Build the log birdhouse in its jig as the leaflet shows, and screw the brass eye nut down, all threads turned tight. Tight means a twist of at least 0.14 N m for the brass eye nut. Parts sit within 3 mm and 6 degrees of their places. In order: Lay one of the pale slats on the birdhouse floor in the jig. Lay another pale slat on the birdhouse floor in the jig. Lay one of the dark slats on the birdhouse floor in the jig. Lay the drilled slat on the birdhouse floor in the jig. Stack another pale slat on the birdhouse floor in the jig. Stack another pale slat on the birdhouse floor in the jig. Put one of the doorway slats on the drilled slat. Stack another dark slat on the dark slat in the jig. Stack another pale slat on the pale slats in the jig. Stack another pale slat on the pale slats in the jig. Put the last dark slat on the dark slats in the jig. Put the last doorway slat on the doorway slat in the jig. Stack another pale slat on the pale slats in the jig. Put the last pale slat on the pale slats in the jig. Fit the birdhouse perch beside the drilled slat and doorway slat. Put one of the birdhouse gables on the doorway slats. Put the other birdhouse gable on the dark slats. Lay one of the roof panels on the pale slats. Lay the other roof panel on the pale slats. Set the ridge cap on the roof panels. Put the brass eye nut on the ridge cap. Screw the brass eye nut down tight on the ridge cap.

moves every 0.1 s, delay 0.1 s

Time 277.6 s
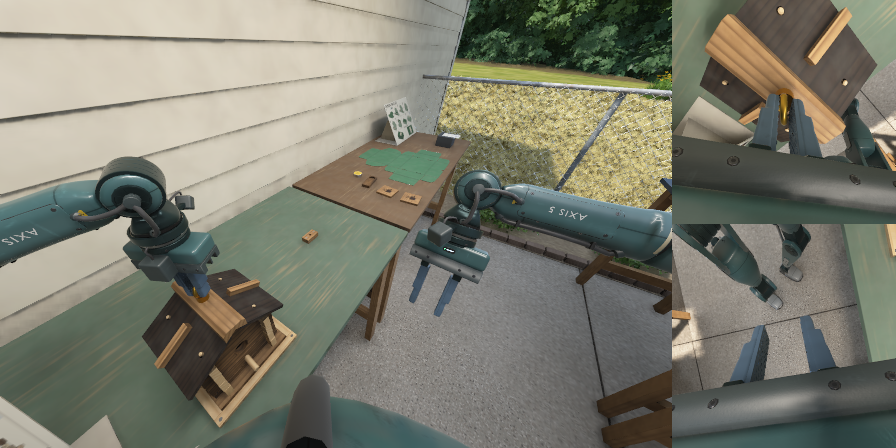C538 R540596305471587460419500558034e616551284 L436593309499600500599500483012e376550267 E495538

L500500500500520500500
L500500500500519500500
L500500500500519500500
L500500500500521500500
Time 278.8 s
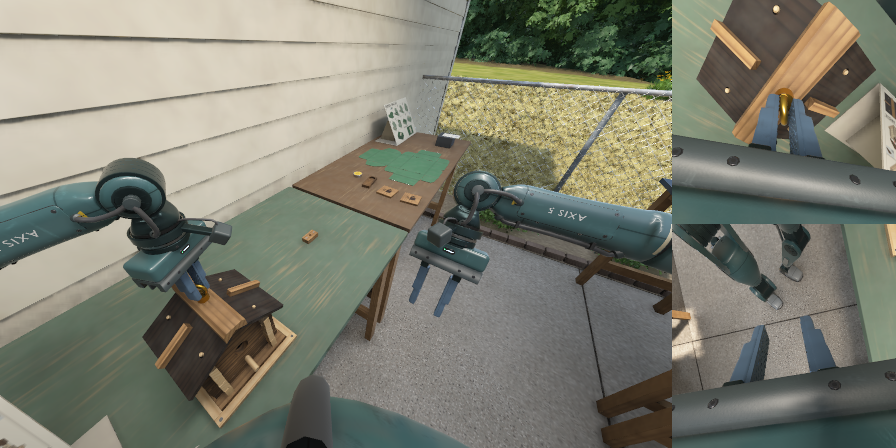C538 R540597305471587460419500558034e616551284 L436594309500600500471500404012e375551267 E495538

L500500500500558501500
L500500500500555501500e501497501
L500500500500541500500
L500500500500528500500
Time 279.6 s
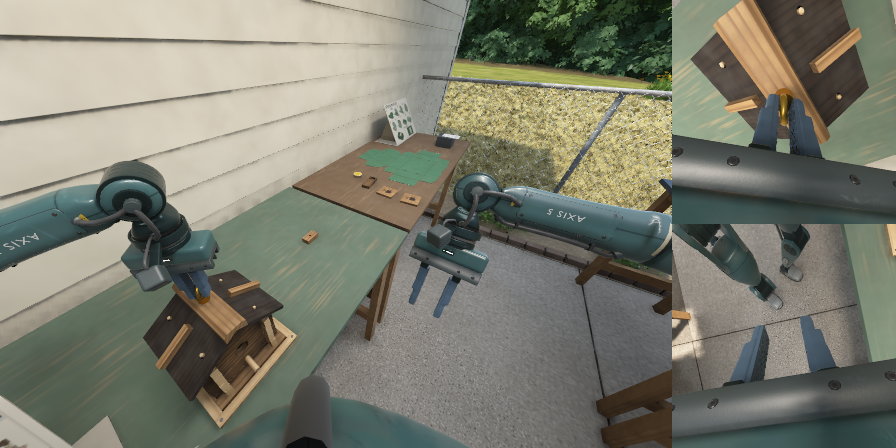C538 R540597305471587460419500558034e616551284 L436595309500600500401500484012e375552266 E495538

L500500500499534501500
L500500500499548500500
L500500500500556500500
L500500500500553500500
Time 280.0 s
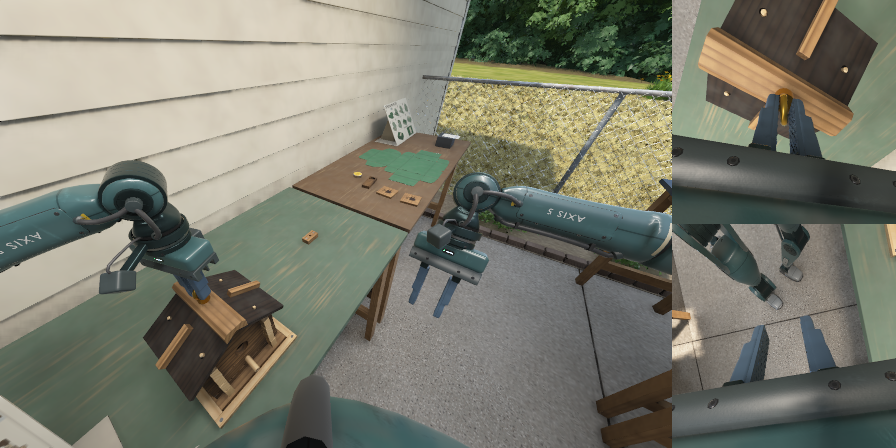C538 R540597305471587460419500558034e616551284 L436595309500600500412500548012e375552267 E495538

L500500500500534500500
L500500500500513500500
hold
hold
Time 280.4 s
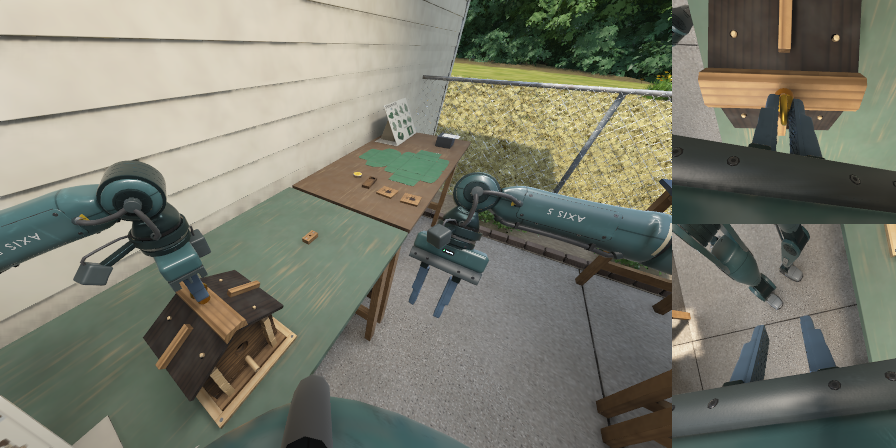C538 R540597305471587460419500558034e616551284 L436595309500600500431500572012e375552266 E495538

L500500500500475500528e499497500
L500500500500450500500
L500500500500440500500
L500499500500439500500
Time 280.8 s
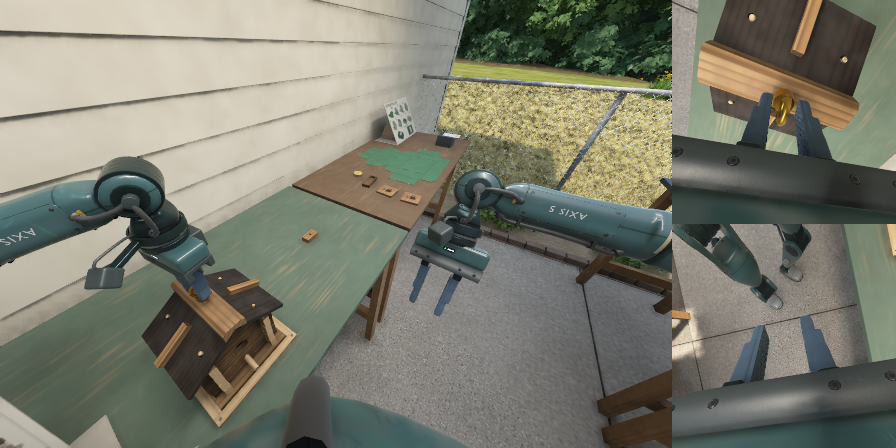C538 R540596305471587460419500558034e616551284 L436593309500600500403500523034e375550267 E495538

L500500500500439500500
L500500500501438499500
L500501500501438499500e500497499
L500500499500439500500
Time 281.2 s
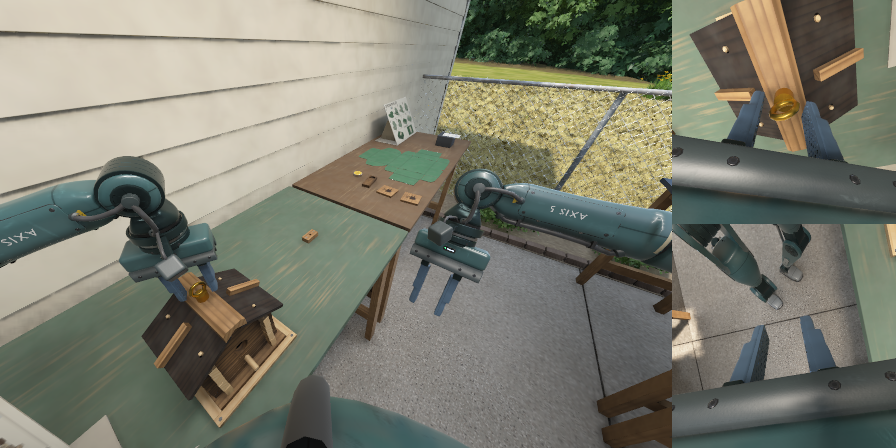C538 R540596305471587460419500558034e616551284 L436593309500600500415500448040e375551267 E495538

L500500500500439500500
L500500500500439499500
L500500500501438499500
L500500500500438500500
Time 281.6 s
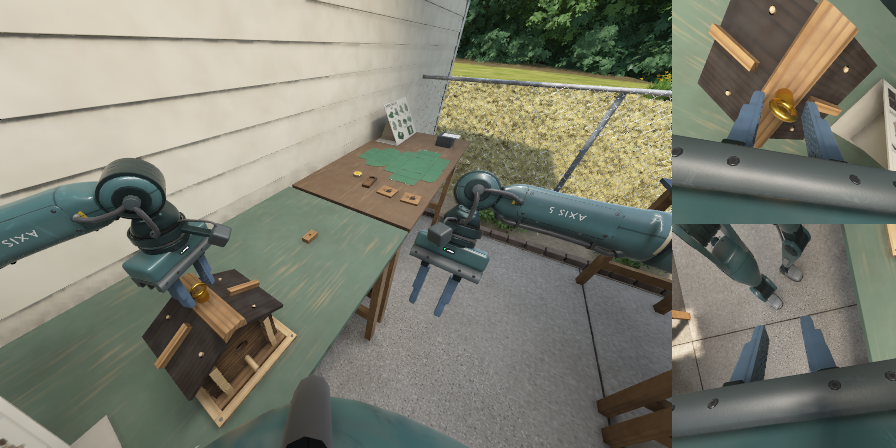C538 R540596305471587460419500558034e616551284 L436594309500600500487500401040e375551267 E495538

L500500500500439500500
L500500500500439500500e501497501
L500500500501438500500
L500500500501438500500
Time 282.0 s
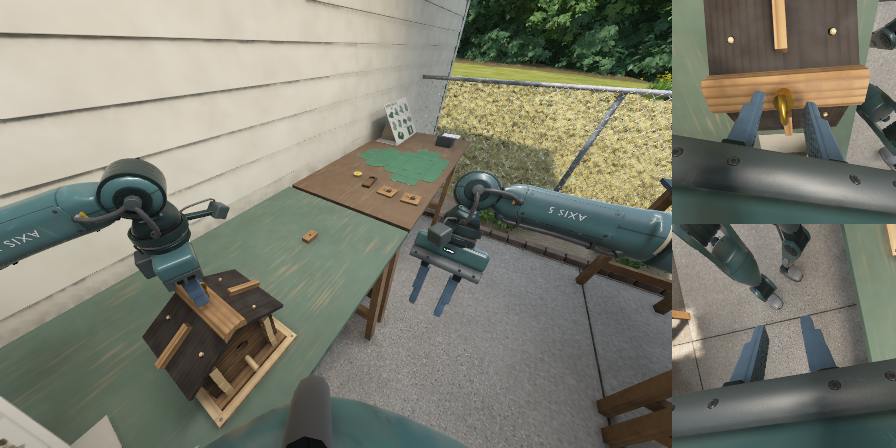C538 R540597305471587460419500558034e616551284 L436594309500600500569500428040e376551267 E495538

L500500500501439499500
L500500500500439499500
L500500500500438500500
L500500500500438500500e499497500
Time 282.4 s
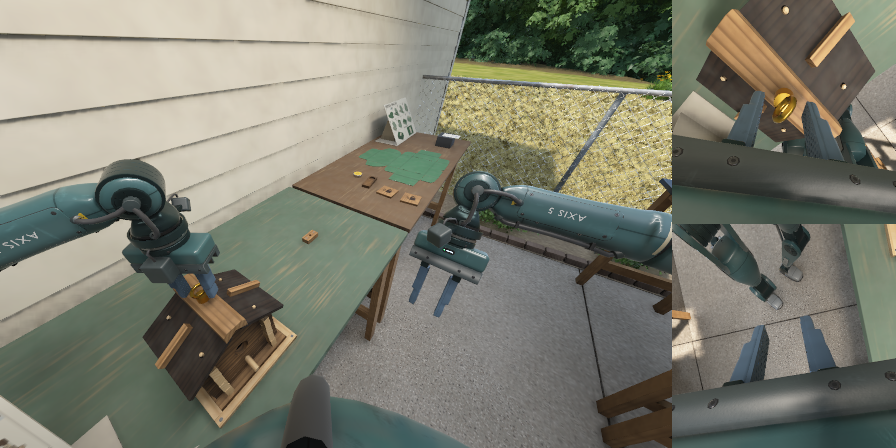C538 R540597305471587460419500558034e617551284 L436594309500600500600500510040e375552266 E495538

L500500500501439500500
L500500500500439500500
L500499500500439499500
L500500500500438499500
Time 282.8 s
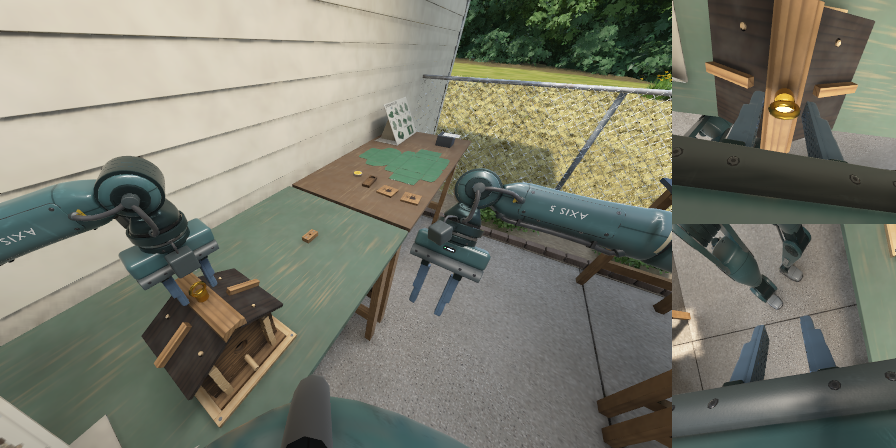C538 R540596305471587460419500558034e616551284 L436593309500600500555500584040e375550267 E495538

L500500500500438500500
L500500500500443500500
L500500500500464500500
L500501500500486500500
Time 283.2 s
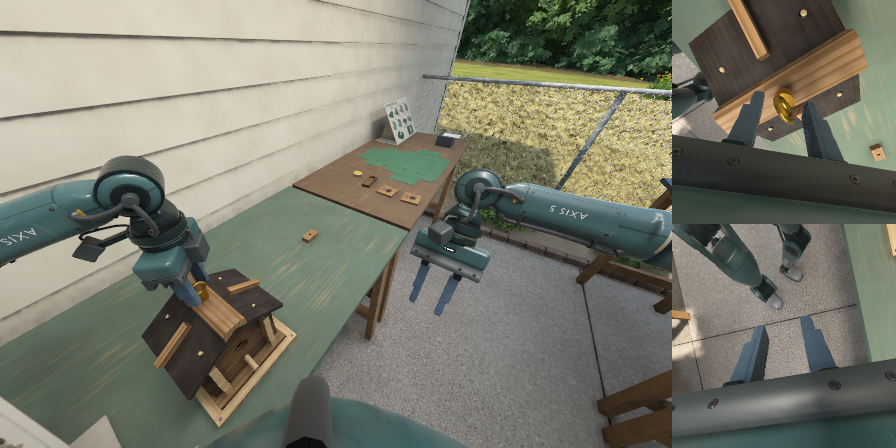C538 R540596305471587460419500558034e616551284 L436593309500600500472500596040e375551267 E495538

hold
hold
L500500500500500500472
hold
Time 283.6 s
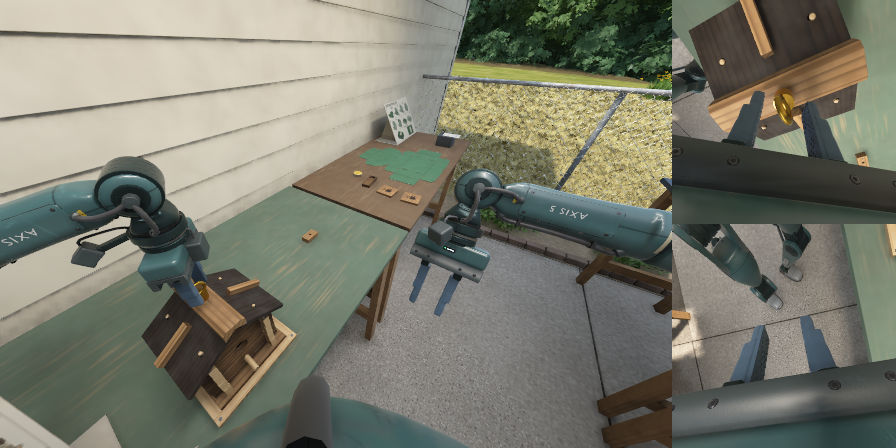C538 R540596305471587460419500558034e616551284 L436593309500600500469500595040e375551267 E495538

hold
hold
hold
hold
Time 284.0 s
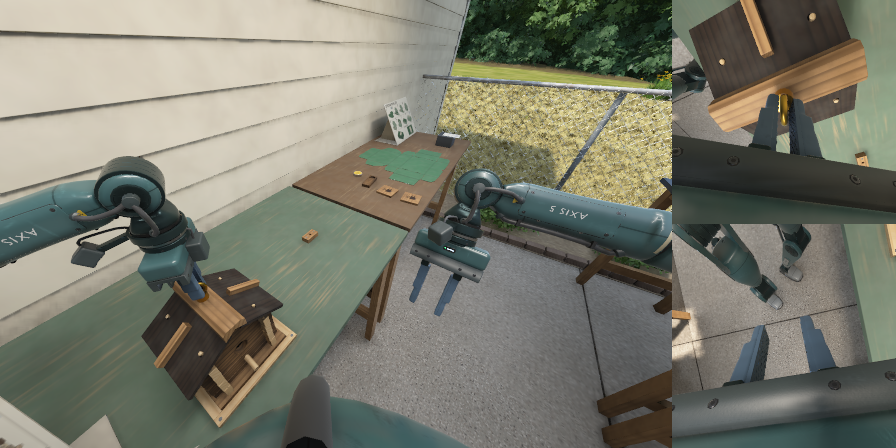C538 R540596305471587460419500558034e617551284 L436593309500600500469500595012e376551267 E495538

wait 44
L500500500500504500500
L500500500500525500500e499495499
L500500500500548500497
L500500500500559500509
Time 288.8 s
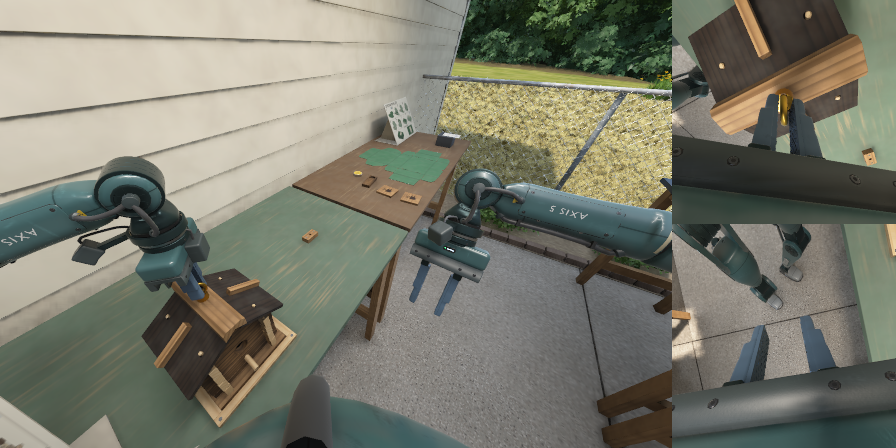C538 R540596305471587460419500558034e617551284 L436593309500600500483500599013e375550267 E495538

L500500500500561501500
L500500500500562501500
L500500500500562500500
L500500499500561500500
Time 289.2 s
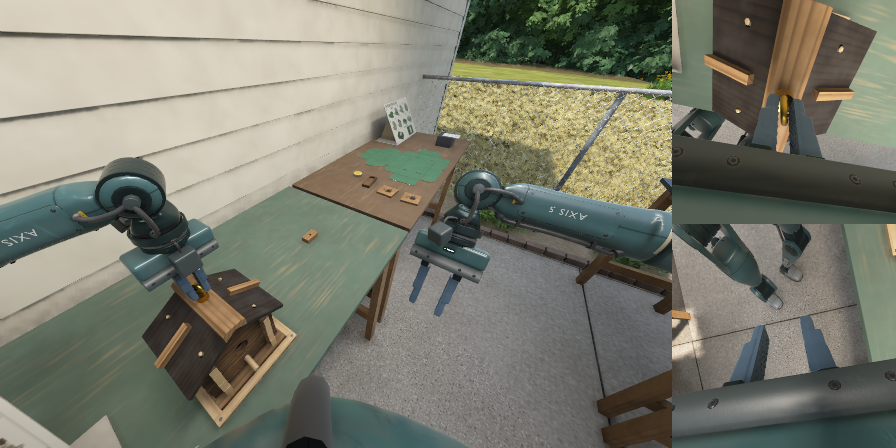C538 R540596305471587460419500558034e616551284 L436594309500600500573500568012e375551267 E495538

L500500499500561500500
L500500500500562501500e501497501
L500500500500562501500
L500500500500561500500
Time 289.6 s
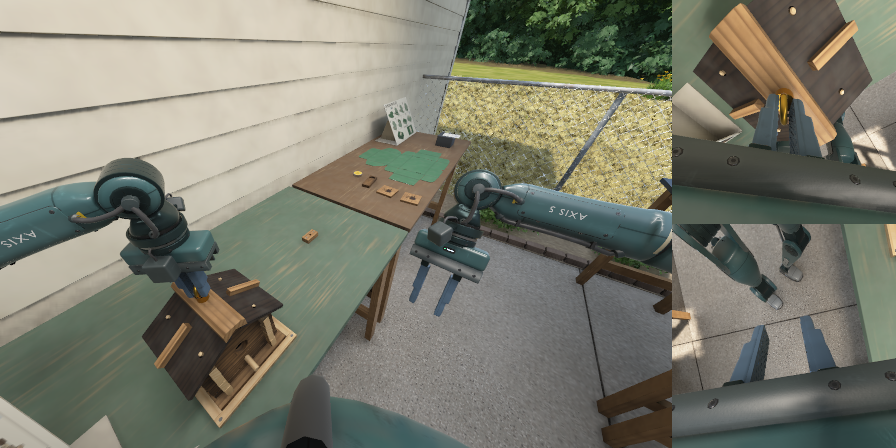C538 R540596305471587460419500558034e616551284 L436594309500600500600500497012e375551266 E495538

L500500500499561500500
L500500500499562501500
L500500500500562501500
L501500500500562500500
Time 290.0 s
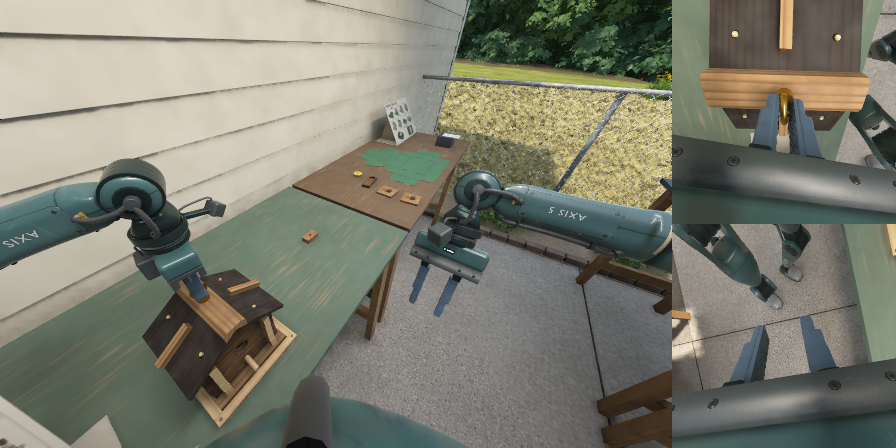C538 R540596305471587460419500558034e617551284 L436594309500600500560500420012e376551267 E495538

L501500500500562500500e499497499
L501500500499561500500
L500500500499561500500
L500500500500562500500
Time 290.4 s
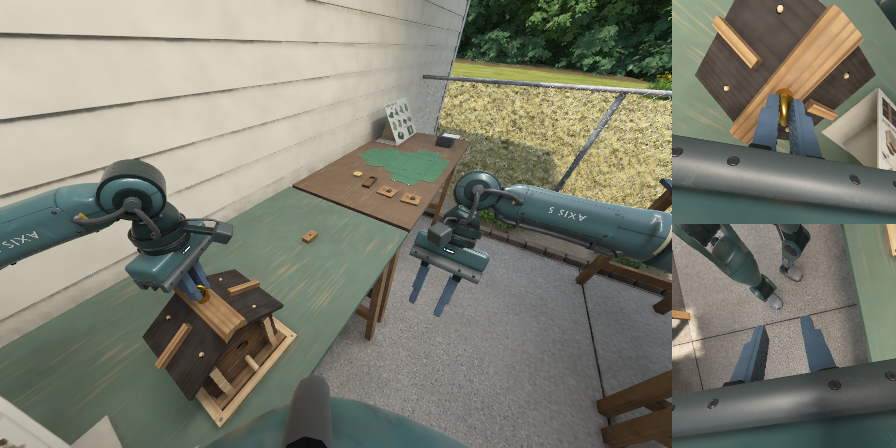C538 R540596305471587460419500558034e617551284 L436594309500600500475500403012e375551267 E495538

L500500500500562500500
L500500500500561501500
L500500500500561501500
L500500500500562500500e499497499
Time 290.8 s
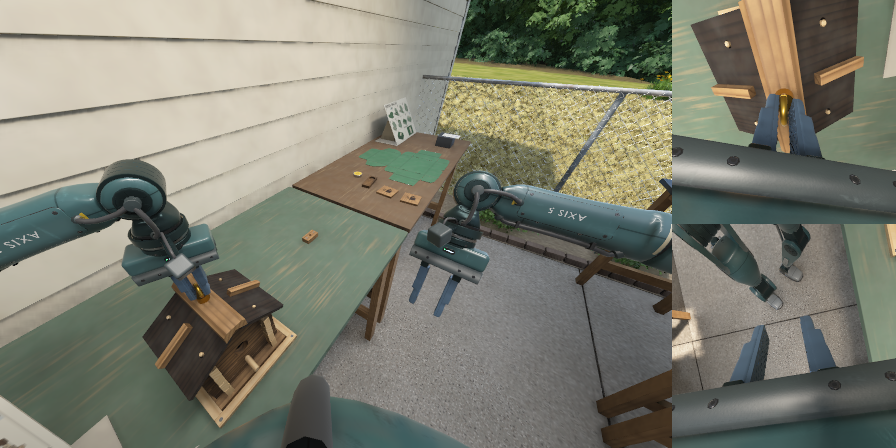C538 R540596305471587460419500558034e616551284 L436594309500600500405500469012e376552267 E495538

L500500500500562500500
L500500500500562501500
L500500500499557501500
L500500500499537500500
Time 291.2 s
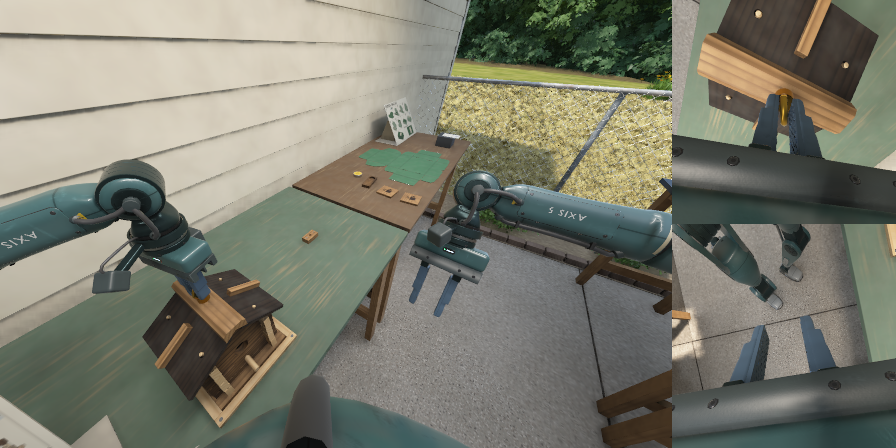C538 R540596305471587460419500558034e617551284 L436594309500600500417500555012e375551267 E495538

L500500500500514500500
hold
hold
L500500500500475500528
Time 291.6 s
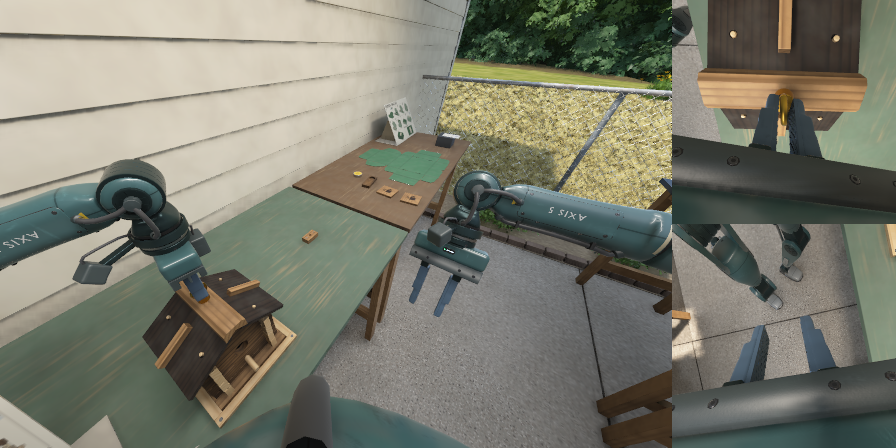C538 R540596305471587460419500558034e616551284 L436594309500600500431500572012e375551267 E495538

L500500500500450500500
L500500500500440500500e501498501
L500500500501439499500
L500500500501439499500
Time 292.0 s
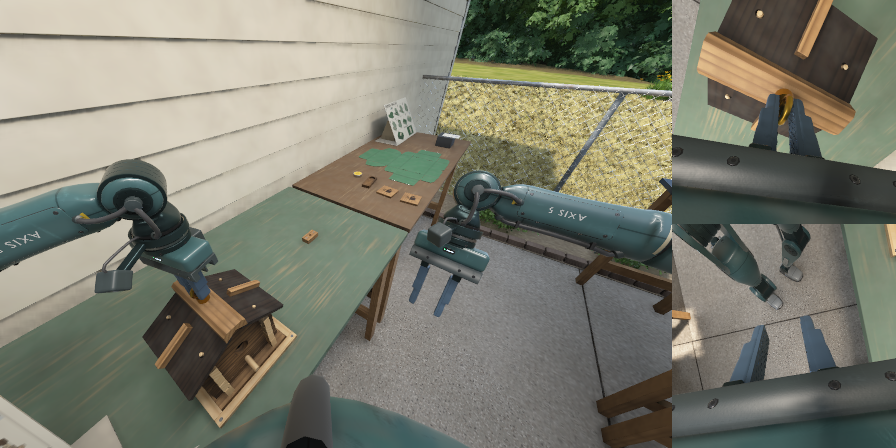C538 R540597305471587460419500558034e616551284 L436594309500600500403500523012e376551267 E495538

L500500500500438500500
L500500500500438500500
L501500500500438499500e500499500
L500500500500439499500
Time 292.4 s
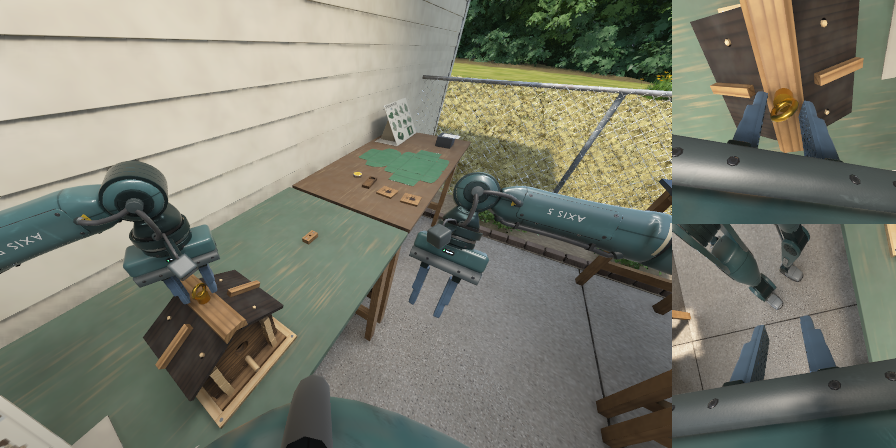C538 R540597305471587460419500558034e616551284 L436595309500600500429500430040e375552267 E495538

L500500500500439500500
L500500500500438500500
L500500500501438500500e500498500
L500500500501439500500
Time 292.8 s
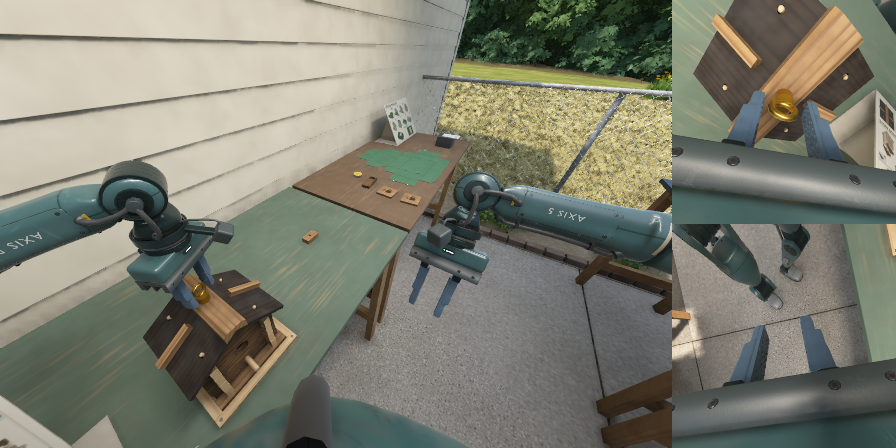C538 R540597305471587460419500558034e616551284 L436595309500600500510500401040e376552267 E495538

L500500500501439500500
L500500500500439499500
L500500500500438499500
L500500500500438500500e498498499
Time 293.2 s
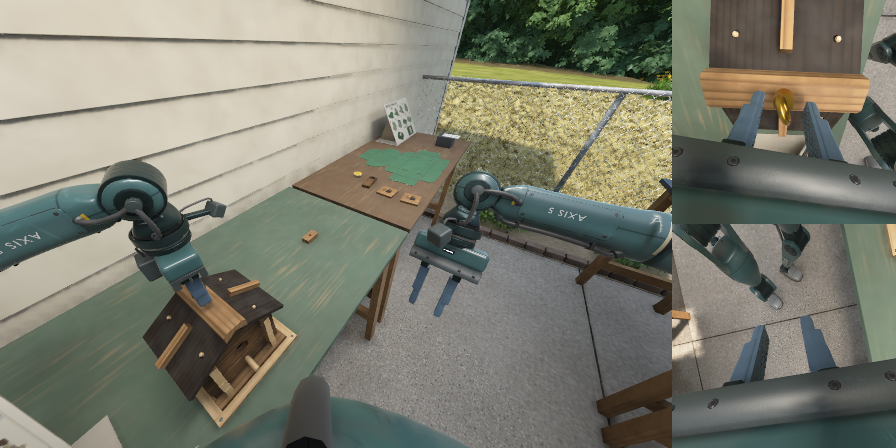C538 R540597305471587460419500558034e616551284 L436594309500600500577500436040e375552267 E495538

L500500500500439500500
L500500500501439500500
L500500500501438500500
L500500500500438500500
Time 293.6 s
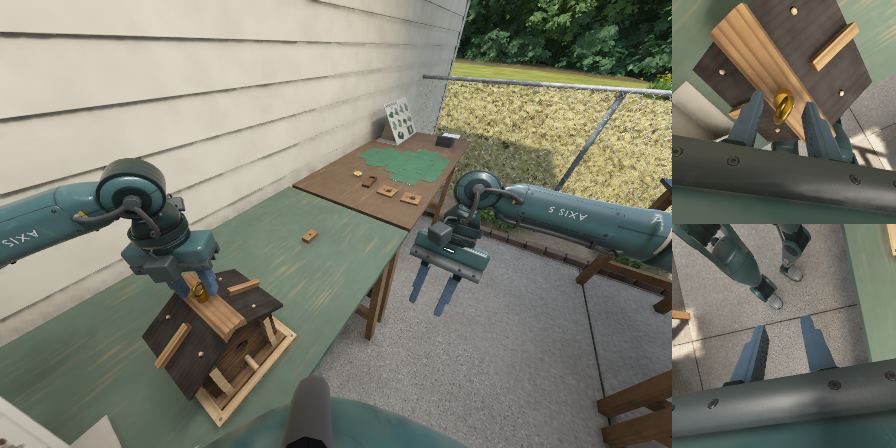C538 R540596305471587460419500558034e616551284 L436594309500600500595500532040e375551267 E495538

L500500500500439499500
L500500500500439499500e498497498
L500500500500439500500
L500500500500439500500
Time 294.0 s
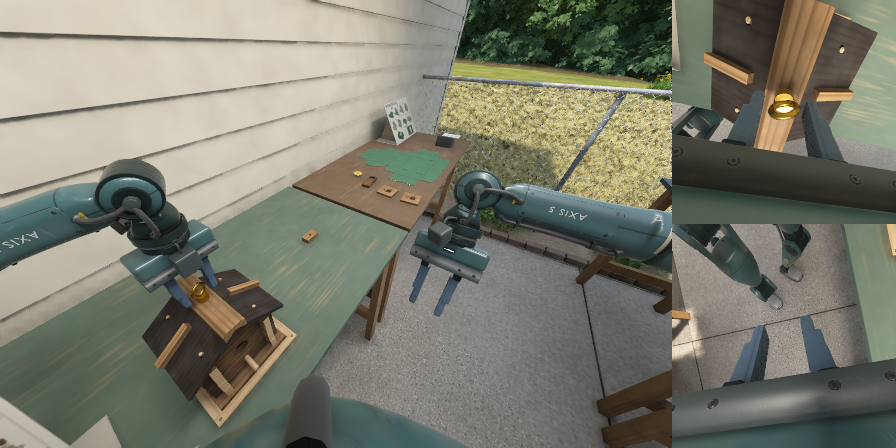C538 R540596305471587460419500558034e616551284 L436594309500600500545500589040e375551266 E495538

L500500500500443500500
L500500500500463500500
hold
L500500500500498500500
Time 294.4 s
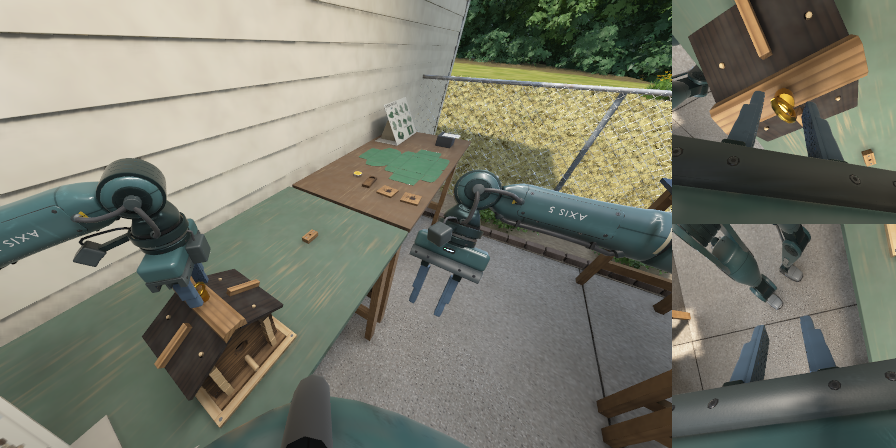C538 R540596305471587460419500558034e617551284 L436594309500600500471500596040e376551267 E495538

hold
L500500500500500500472
hold
hold
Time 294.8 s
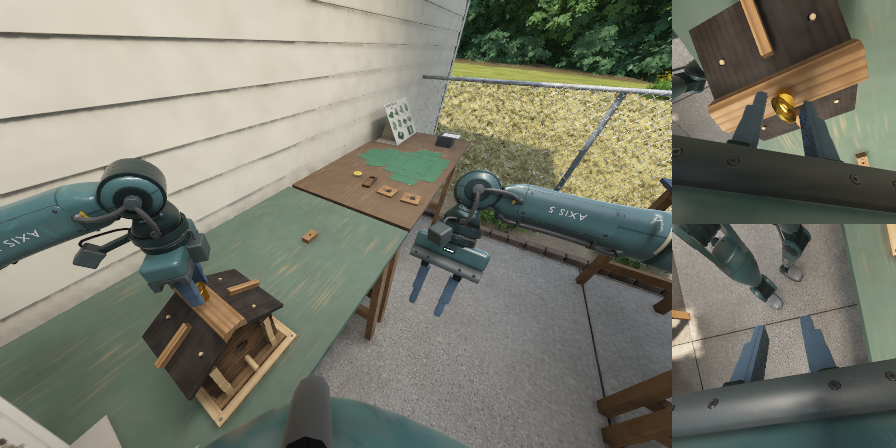C538 R540596305471587460419500558034e616551284 L436594309500600500469500595031e376551267 E495538

hold
hold
hold
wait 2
L500500499500504500500
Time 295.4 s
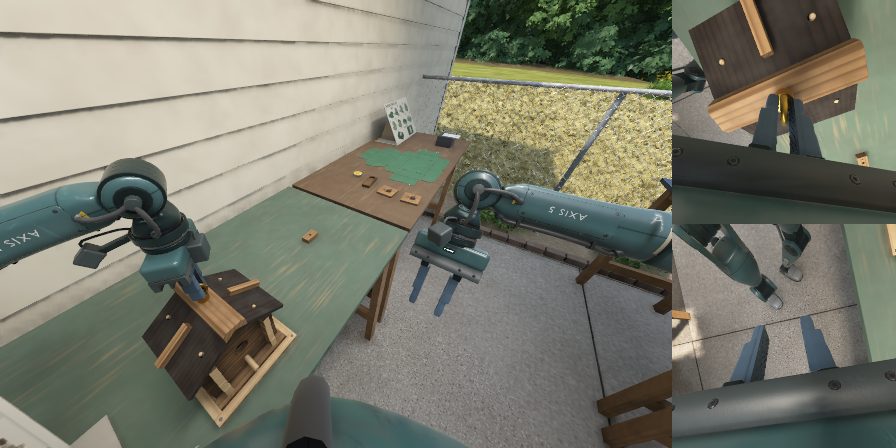C538 R540596305471587460419500558034e617551284 L436594309500600500469500595012e376551267 E495538

L500500500500525500500
L500500500500547500500
L500500500500559500500
L500500500500562500500e499497499
